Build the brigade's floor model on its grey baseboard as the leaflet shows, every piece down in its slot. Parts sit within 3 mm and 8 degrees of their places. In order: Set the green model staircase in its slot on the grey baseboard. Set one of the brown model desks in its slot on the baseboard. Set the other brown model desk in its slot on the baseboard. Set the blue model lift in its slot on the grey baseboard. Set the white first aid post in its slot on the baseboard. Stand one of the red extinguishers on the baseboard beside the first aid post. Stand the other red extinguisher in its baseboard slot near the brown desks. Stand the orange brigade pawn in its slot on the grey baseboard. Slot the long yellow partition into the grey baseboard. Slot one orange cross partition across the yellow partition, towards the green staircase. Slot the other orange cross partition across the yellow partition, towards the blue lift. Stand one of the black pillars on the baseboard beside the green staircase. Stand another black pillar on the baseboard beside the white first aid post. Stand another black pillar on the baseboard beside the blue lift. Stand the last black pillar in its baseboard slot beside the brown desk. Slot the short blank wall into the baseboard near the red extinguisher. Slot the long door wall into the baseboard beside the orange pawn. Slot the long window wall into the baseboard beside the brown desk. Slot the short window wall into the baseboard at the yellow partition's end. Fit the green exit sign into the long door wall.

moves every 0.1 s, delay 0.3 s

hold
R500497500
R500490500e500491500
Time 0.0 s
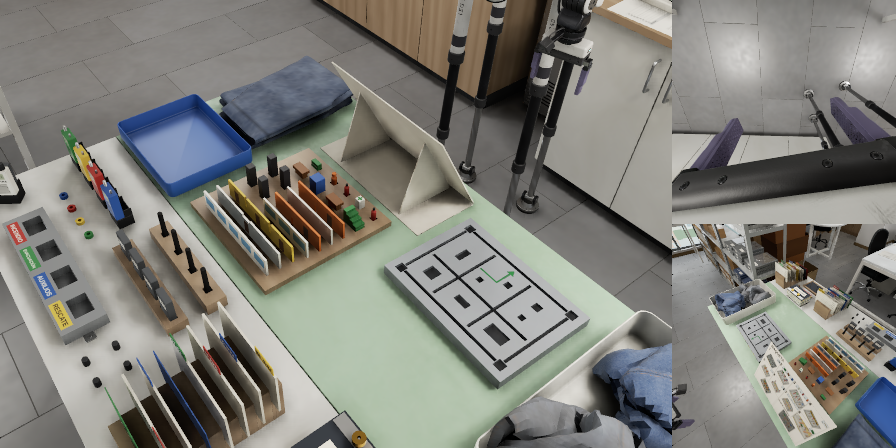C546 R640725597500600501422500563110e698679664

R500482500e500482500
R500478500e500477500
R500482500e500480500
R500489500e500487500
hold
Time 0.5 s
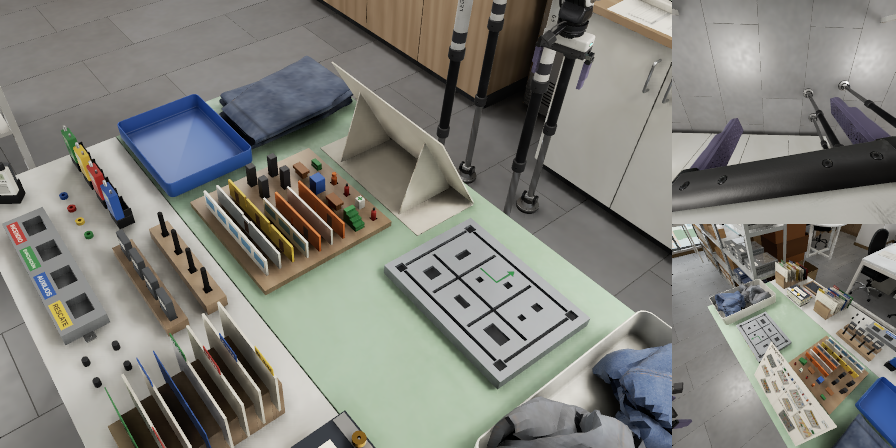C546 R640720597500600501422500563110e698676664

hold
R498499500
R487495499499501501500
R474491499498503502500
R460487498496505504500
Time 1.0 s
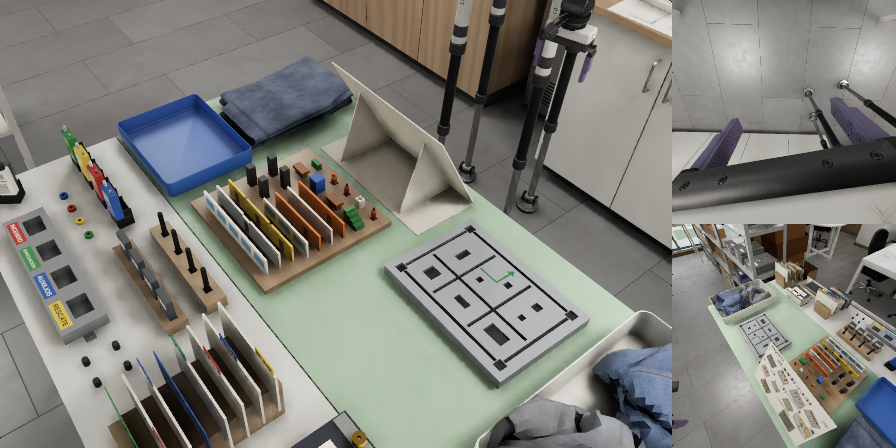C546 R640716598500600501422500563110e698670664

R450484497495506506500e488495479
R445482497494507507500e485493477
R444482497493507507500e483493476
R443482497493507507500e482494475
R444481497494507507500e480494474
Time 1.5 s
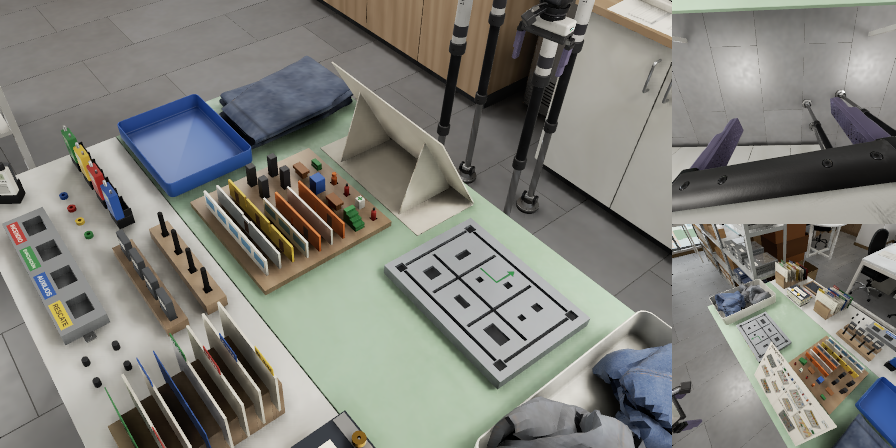C546 R622710596494600495427499568110e695669657

R444481498494507507500e478494474
R445482498494507507500e477493476
R450483498494506507500e477494478
R457485498495506506500e479494482
R466488498496504504500
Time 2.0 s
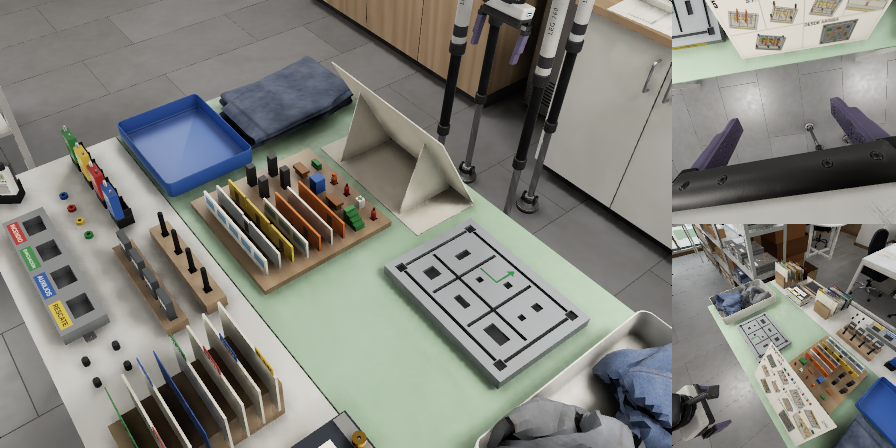C546 R593701595481597485436499577110e684665644

R475491499498502503500
R487495500499501502500
R496499500
hold
R500500500
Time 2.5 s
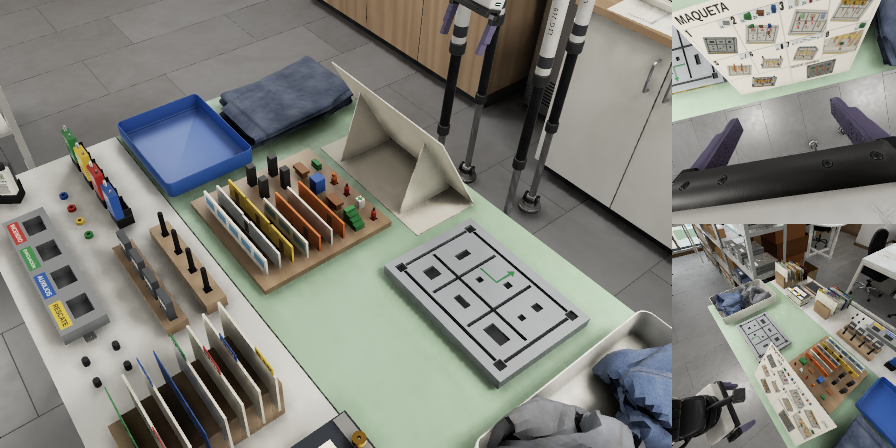C546 R575694594472594481442500582110e674661635

hold
B503502500
B507506500
B512511500
B518516500
B523520499
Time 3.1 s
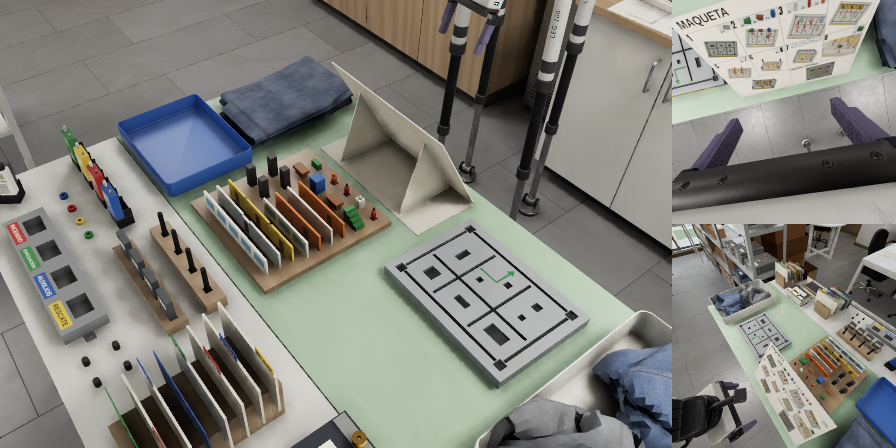C546 R574694593472594480442500582110e673661634

B528524499
B532528499
B536531500
B539534499
B543537499
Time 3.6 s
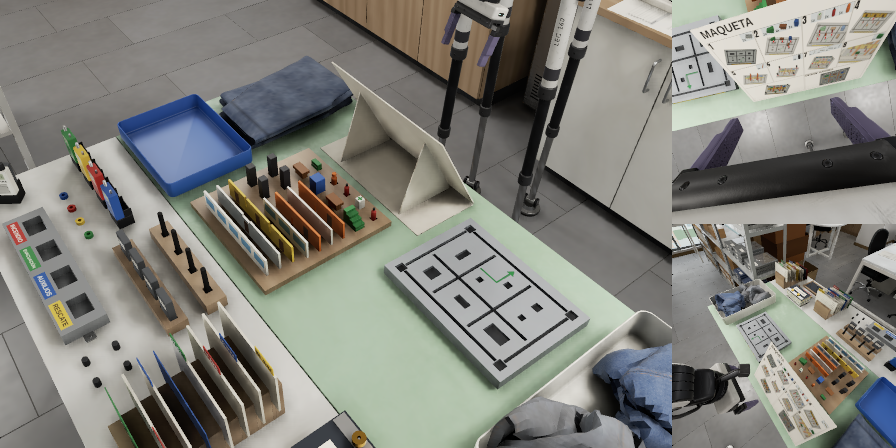C546 R575694579472594480443500582110e673661621

B546540499
B548542499
B550544499
B552545499
B553546499
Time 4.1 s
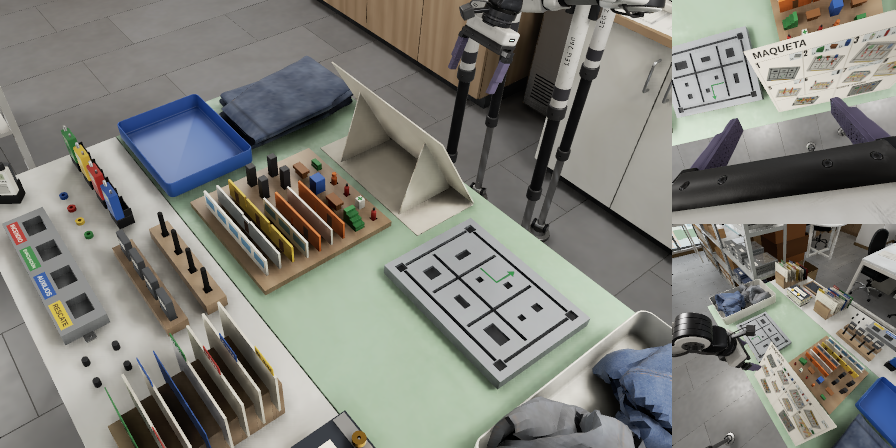C546 R575694550472594480443500582110e674661593

B553546499
B552546499
B552545499
R500500500 B551544499
B549543499
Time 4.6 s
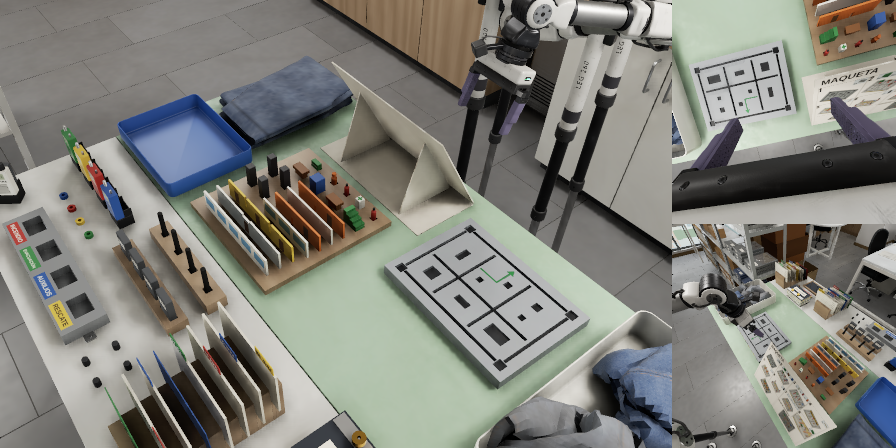C546 R576694514472594481443500582110e675661558

B546541499
B543538499
B541535499
B537532500
B533529500
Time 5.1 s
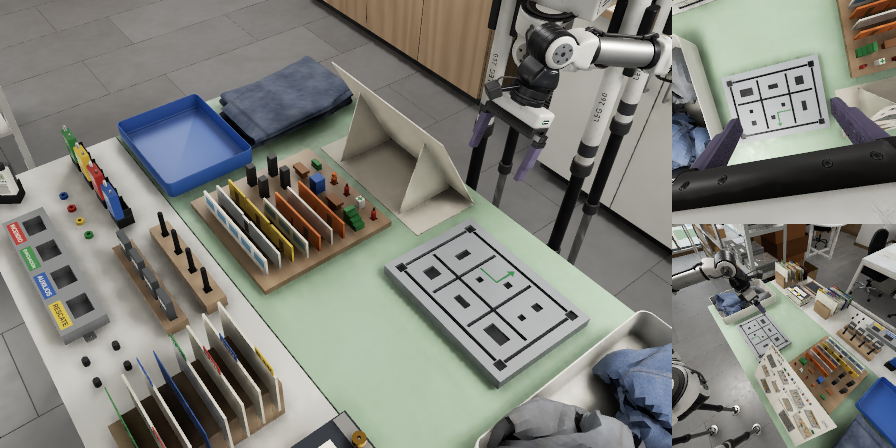C546 R577694481471594481443500582110e676661523

B528525500
B524521499
B519517499
B514512499
B509507500
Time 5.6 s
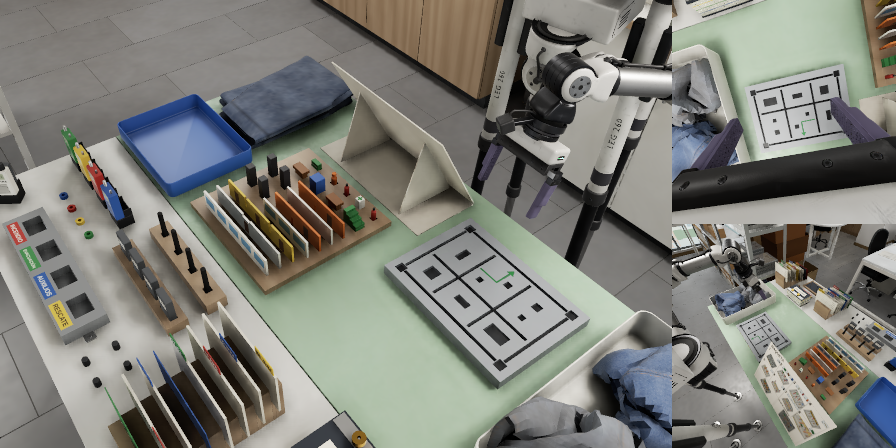C546 R577694458471594481443500583110e676661498

hold
hold
hold
hold
hold
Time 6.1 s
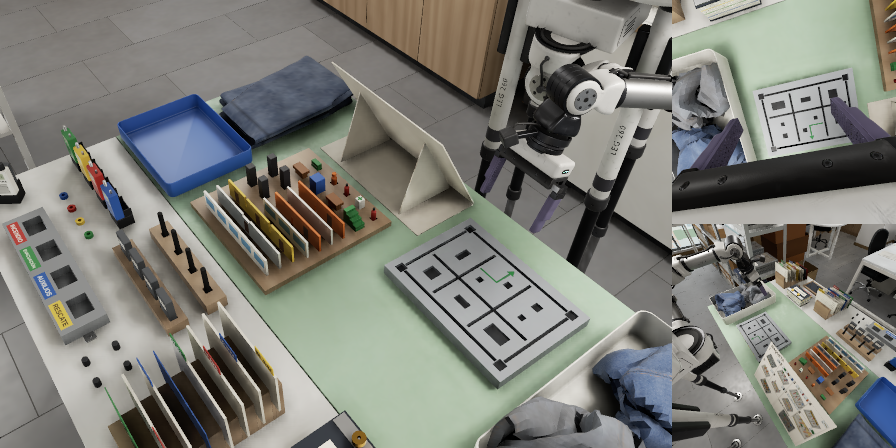C546 R577694451471594481444500583110e676661490

R493500508500502500500
R485500518500504499500
R475500528500508498500
R469500535499512497500e476504481
R465501540499516496500
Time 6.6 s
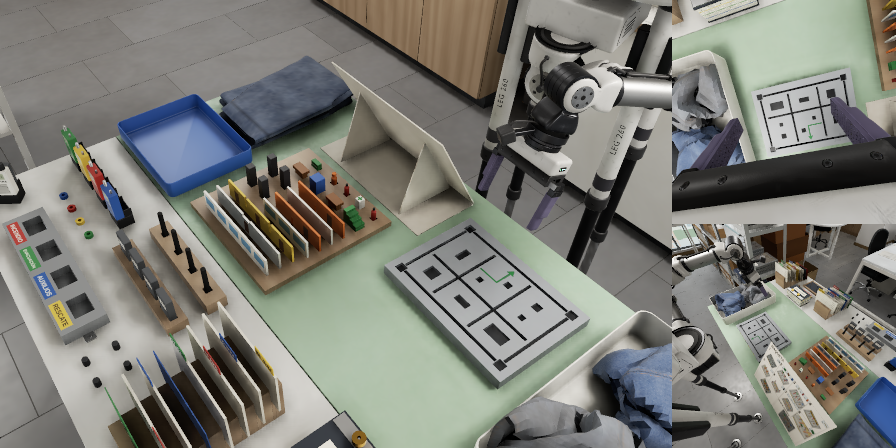C546 R575694453471594481445500584110e676661490

R464501542499518495500
R463500543500518495500
R463500544500518495460e455502478
R463501543500518496460
R463501542499519496460
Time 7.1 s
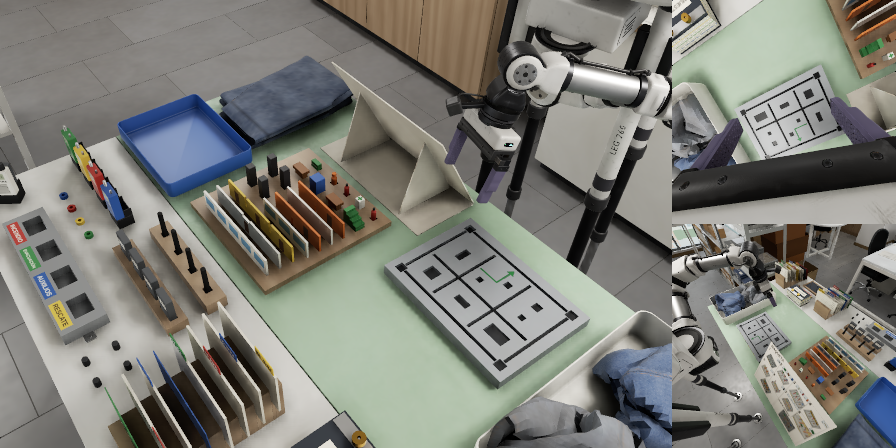C546 R558694472474596486468505595110e663661481

R463502543499519496460
R464504543499518495460e445498491
R464510542500518495471e441508491
R465515540500518496500
R467521539499518496500
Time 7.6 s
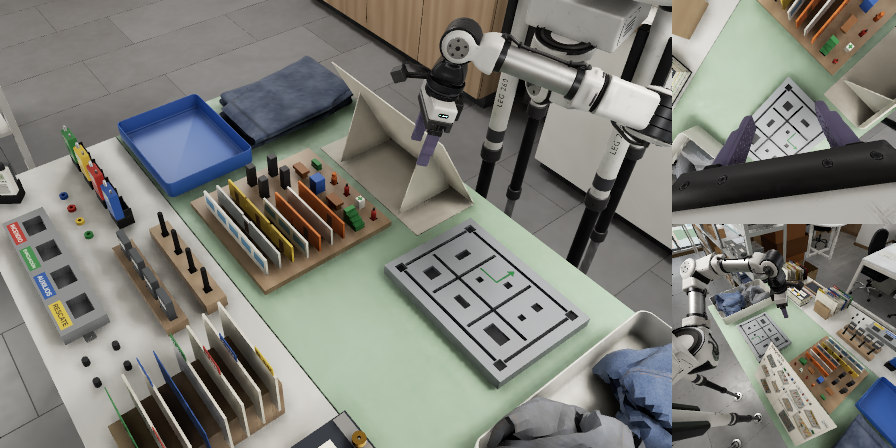C546 R539695494478597493501507600070e638659473

R469526537499518496500
R472534533499518496500
R475540529500518496500e459514504
R480545524499519496500e465517504
R484548520499519496500e468521504
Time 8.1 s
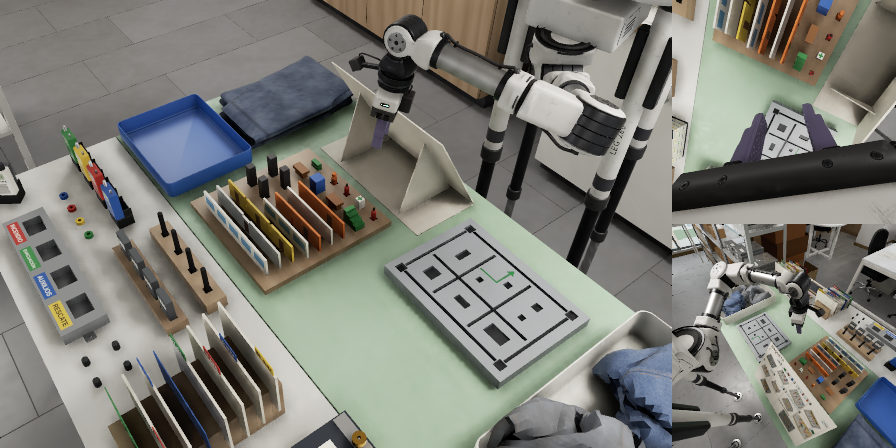C546 R522705514486599498533507594045e609663471

R487551516499518496500e472526503
R490552512499518496500e476526503
R493553508499518496500e482525502
R496551505499516496500
R498544503500513497500
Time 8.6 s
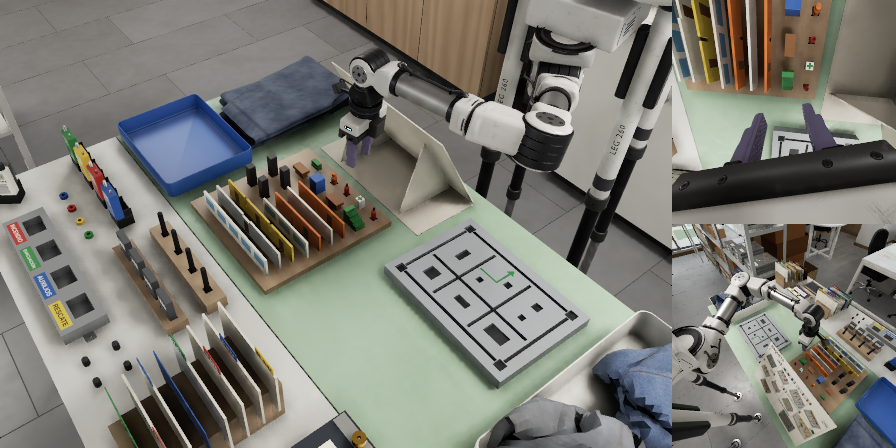C546 R513730525494600500563504578045e590673473

R499537502500509498500
R500527501500505499500
R500519500499503499500
R500509499e498501501
Re500498500
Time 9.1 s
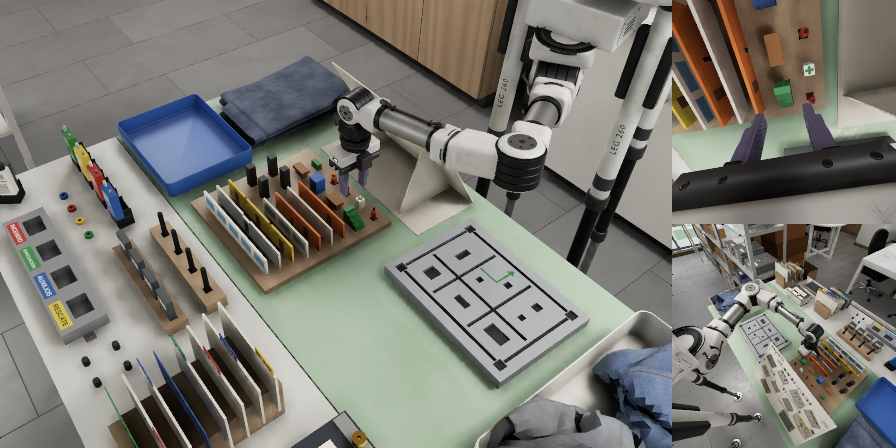C546 R511753528500600500579500561045e583686474

R500500500
hold
R500501500
R500508499501500500500
R501518498
R501527498
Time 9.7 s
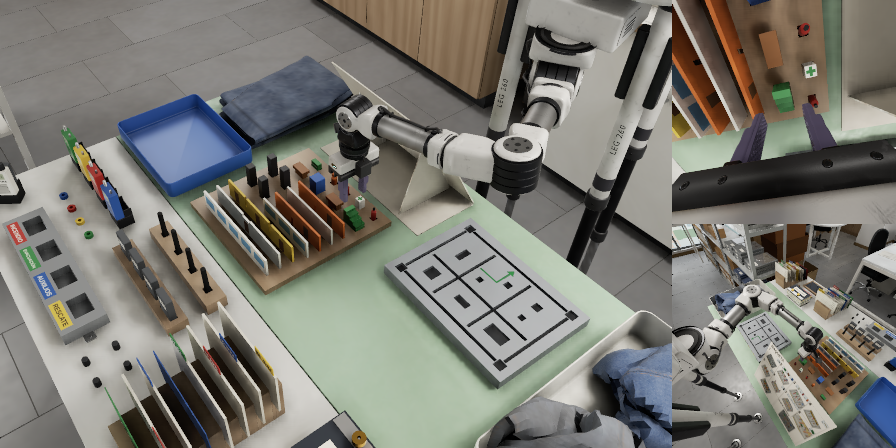C546 R511756527500600500581500559045e582688474

R500531498e499514500
R500530499
R500526500
R500520500
R500514500
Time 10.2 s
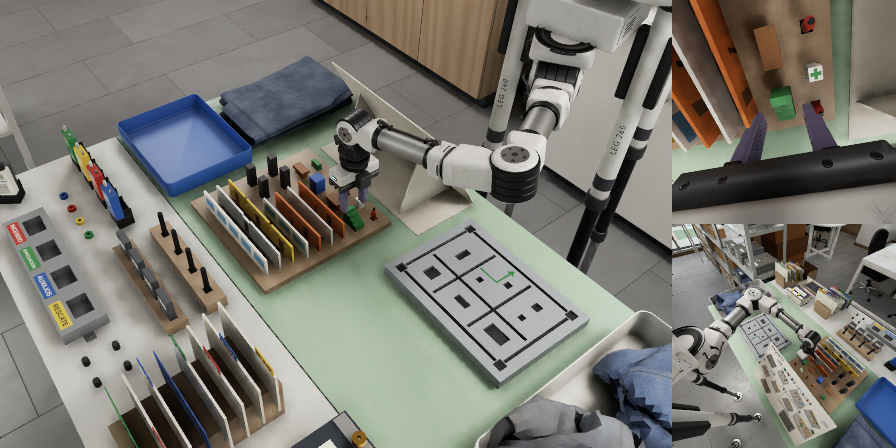C546 R511766527500600501581499559045e582693474

R500507500
hold
hold
R500500500500500500460
R500500500500500500460
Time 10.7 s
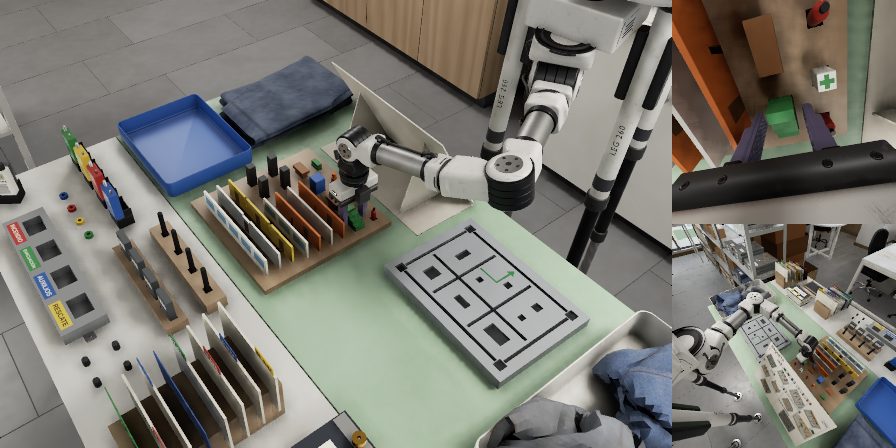C546 R511775527500600501581499559045e582698474

R500500500500500500460
R500500500500500500460
hold
hold
hold
hold
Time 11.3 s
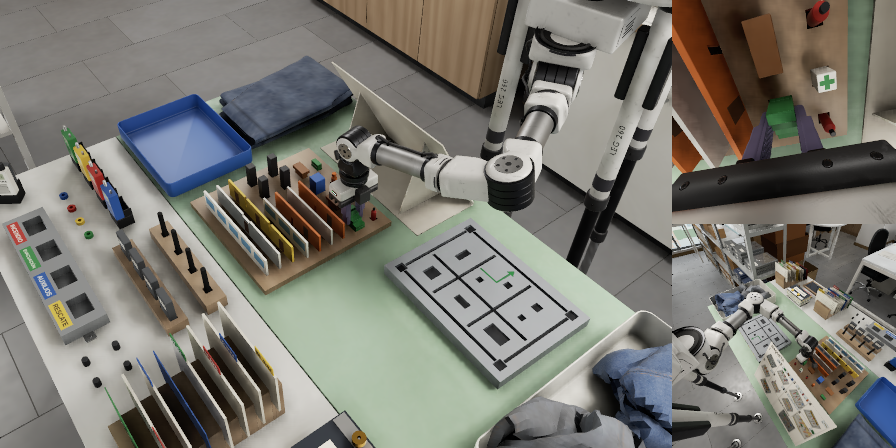C546 R511776527500600501581500559028e582698474

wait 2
R500489500
R501477499e503486498
R507467491e512479493
R516465481
R526474469
R533485460e548489484
R537494456500501500500e553493486
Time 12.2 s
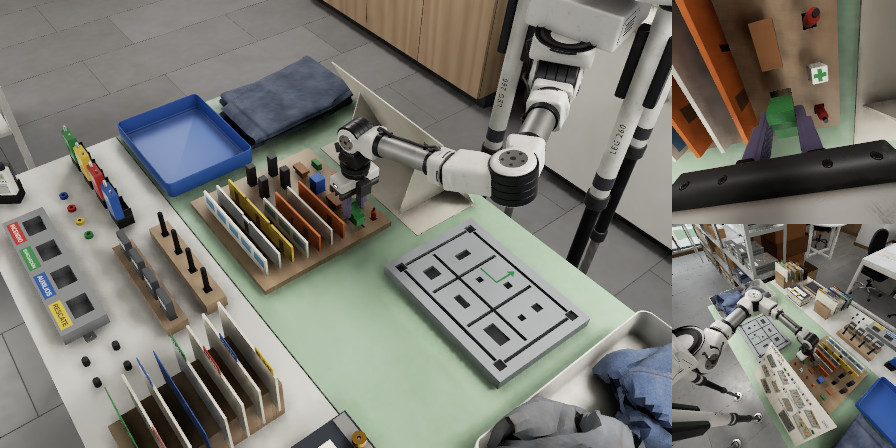C546 R512768526500600500581500559028e584693473

R538498455e555494489
R538500456e554495493
R538500456e552495497
R538500456e551496500
R538499455e550497503
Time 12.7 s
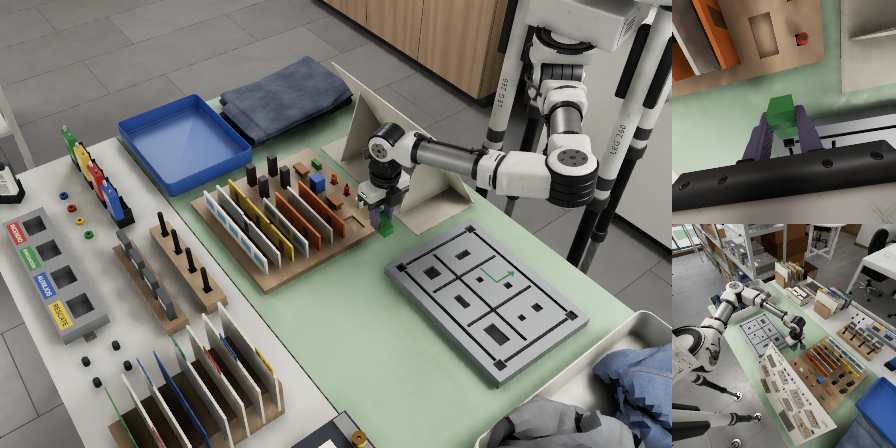C546 R529760506499600501581500559028e608688466

R538500455500501499500e548497505
R538501455e547500507
R538500455499501500500e544499509
R538500456e540499511
R538500456e535497512
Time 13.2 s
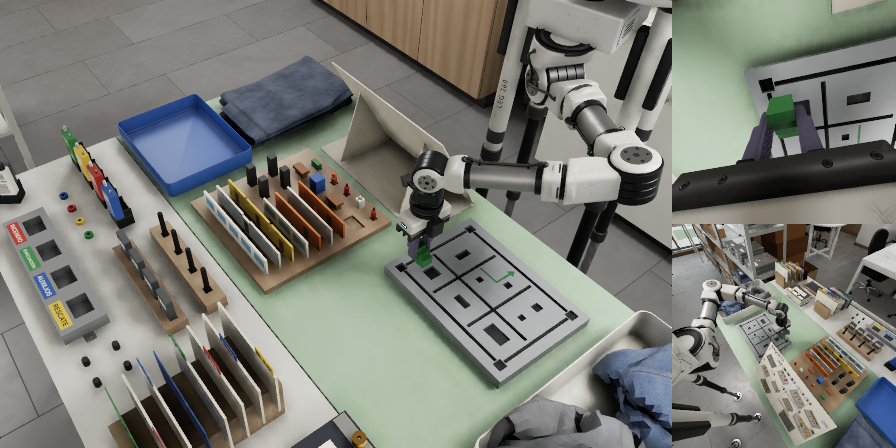C546 R548760483500600501581500558028e636686466

R538500456e531499512
R537499456e528497512
R535500459
R530502464
R525504470
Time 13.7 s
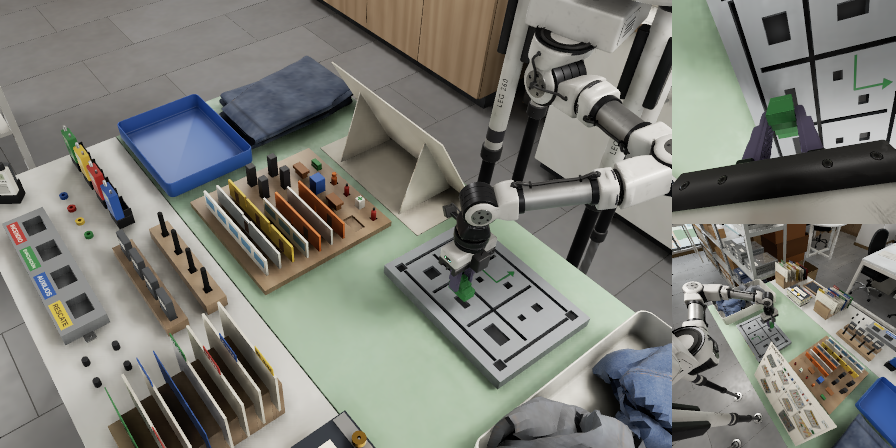C546 R568760460500600500582500557028e656686472

R517509480
R509511490
R503508496
R500503499500501500500
hold
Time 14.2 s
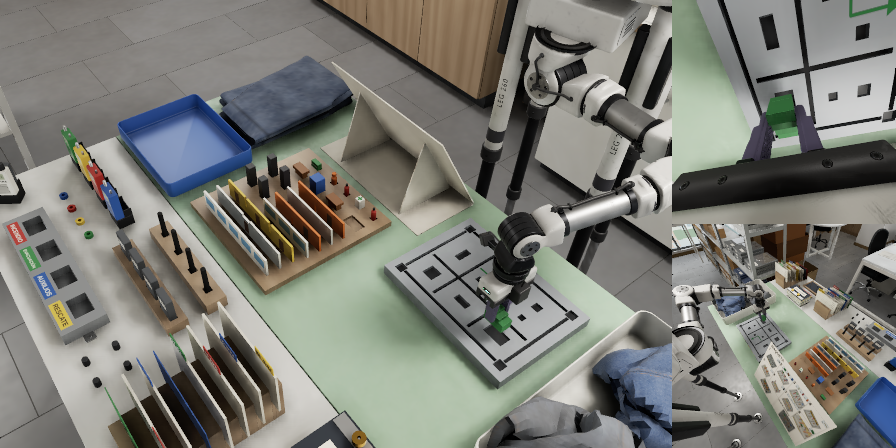C546 R583762444499600500582500557028e665688476

hold
hold
hold
R500500501
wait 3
R500504500
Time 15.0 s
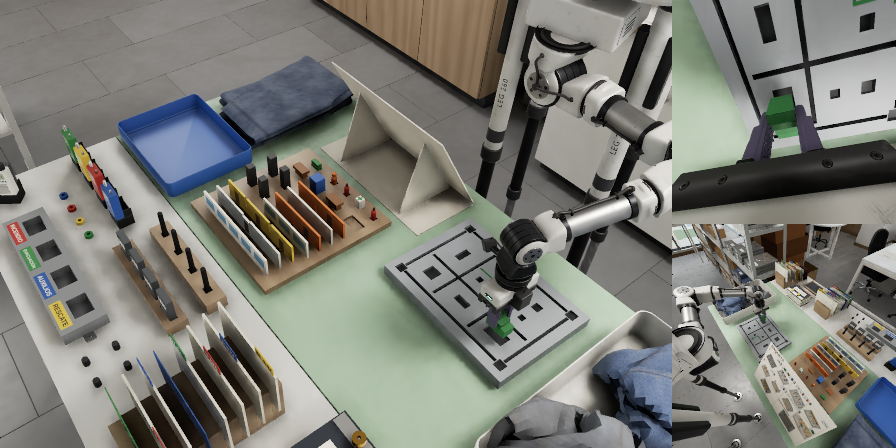C546 R583764443499600500582500557028e665689476

R500508501500500499500e498499499
R500509501
R500506500
R501506500
R501509500
R500509500
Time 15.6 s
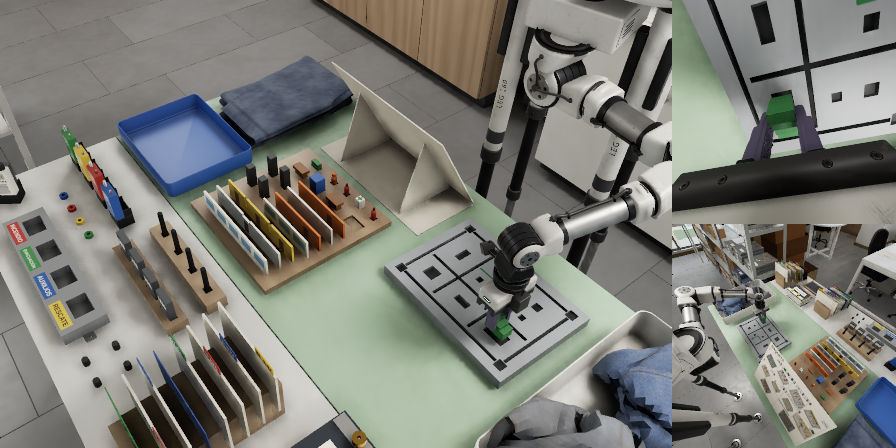C546 R583767443500600500582500557028e665689476

R500508500
R500506500
R500505500
R500505500
R500504500
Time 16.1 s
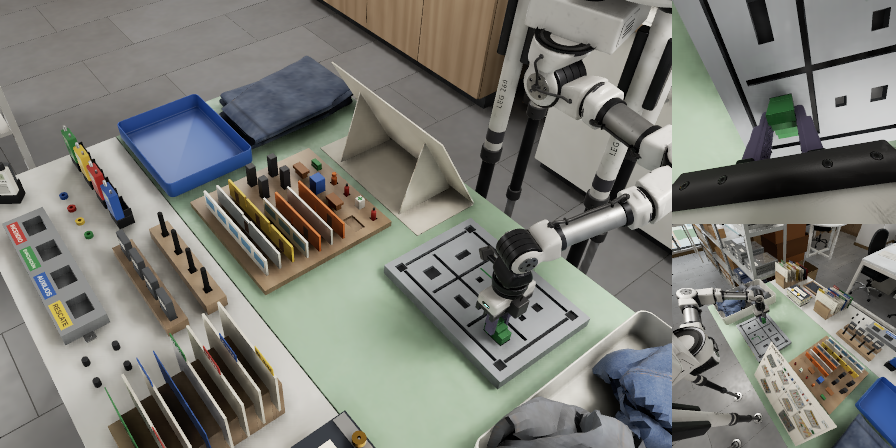C546 R583771443500600500582500557028e664692475

R500503500
hold
hold
R500501500500500500510
hold
hold
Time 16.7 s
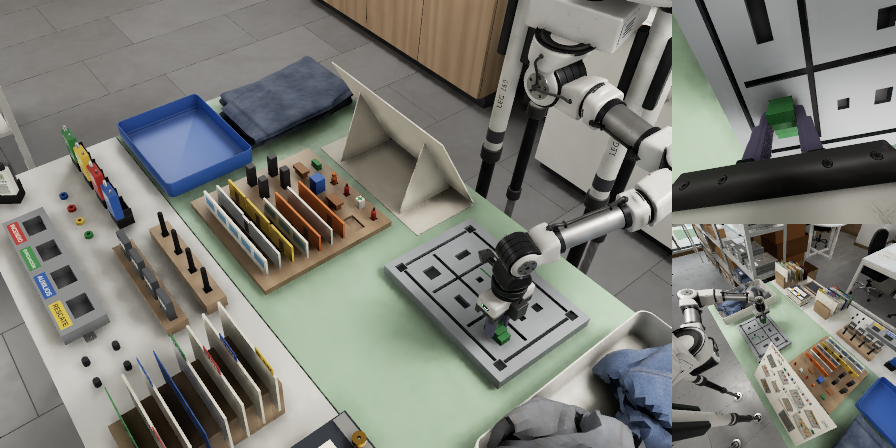C546 R583773443500600501582500557028e664693475

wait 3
R500500500
hold
hold
R500489500
R499477501
R496466505e500479501
R491463511
